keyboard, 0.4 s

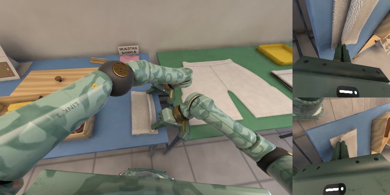R 38 453 166, -66 75 -8, -74 -67 -8, 3. L 18 456 370, -65 73 21, -75 -65 -7, 3. Base. Head 4 54. Camera 486, 0 81 59, 100 0 0

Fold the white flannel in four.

R> s1 z11 L> f1 z11
